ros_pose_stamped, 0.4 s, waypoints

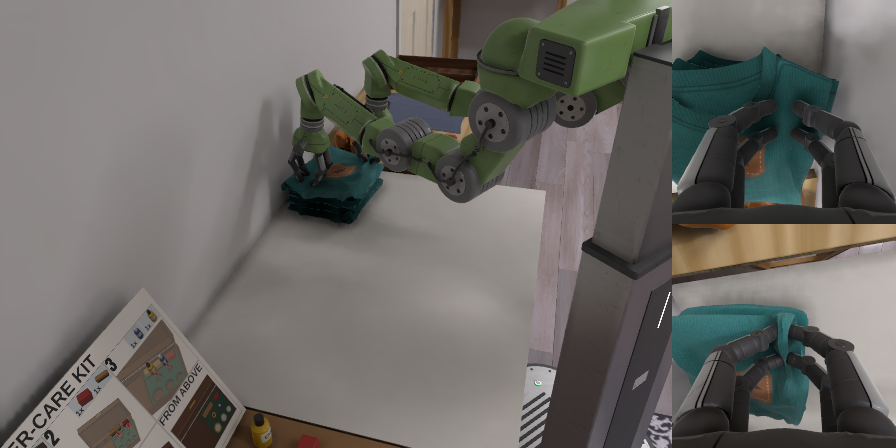R 636 99 93, 7 8 -99, -85 -52 -10, 4, tips 18 -11 145, 18 8 144, -18 8 144, -18 -7 144. L 663 283 87, 11 6 -99, 85 51 13, 16, tips 18 16 147, 18 -16 147, -18 -15 146, -18 16 147. Base. Camera -579 984 916, 70 -43 -57, -56 -83 -5
right_pose: {position: {x: 0.6360, y: 0.0993, z: 0.0931}, orientation: {x: -0.872, y: 0.486, z: -0.009, w: 0.050}}
right_gripper: {position: 0.0036}
right_thumb: {thumb_x: 0.0180, thumb_y: -0.0111, thumb_z: 0.1450}
right_index: {index_x: 0.0184, index_y: 0.0085, index_z: 0.1440}
right_middle: {middle_x: -0.0184, middle_y: 0.0084, middle_z: 0.1439}
right_ring: {ring_x: -0.0184, ring_y: -0.0073, ring_z: 0.1435}
left_pose: {position: {x: 0.6626, y: 0.2832, z: 0.0866}, orientation: {x: 0.489, y: 0.870, z: 0.054, w: 0.033}}
left_gripper: {position: 0.0162}
left_thumb: {thumb_x: 0.0184, thumb_y: 0.0160, thumb_z: 0.1466}
left_index: {index_x: 0.0184, index_y: -0.0162, index_z: 0.1472}
left_middle: {middle_x: -0.0184, middle_y: -0.0150, middle_z: 0.1461}
left_ring: {ring_x: -0.0184, ring_y: 0.0160, ring_z: 0.1467}
base: {forward: 0.0000, left: 0.0000, turn_left: 0.000}

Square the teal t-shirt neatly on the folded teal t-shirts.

right_pose: {position: {x: 0.6396, y: 0.1012, z: 0.0900}, orientation: {x: -0.872, y: 0.487, z: -0.007, w: 0.045}}
right_gripper: {position: 0.0000}
right_thumb: {thumb_x: 0.0181, thumb_y: 0.0187, thumb_z: 0.1261}
right_index: {index_x: 0.0184, index_y: -0.0315, index_z: 0.1144}
right_middle: {middle_x: -0.0184, middle_y: -0.0304, middle_z: 0.1150}
right_ring: {ring_x: -0.0184, ring_y: 0.0314, ring_z: 0.1146}
left_pose: {position: {x: 0.6625, y: 0.2825, z: 0.0954}, orientation: {x: 0.489, y: 0.870, z: 0.055, w: 0.031}}
left_thumb: {thumb_x: 0.0184, thumb_y: 0.0163, thumb_z: 0.1467}
left_index: {index_x: 0.0184, index_y: -0.0158, index_z: 0.1471}
left_middle: {middle_x: -0.0184, middle_y: -0.0161, middle_z: 0.1462}
left_ring: {ring_x: -0.0184, ring_y: 0.0171, ring_z: 0.1470}
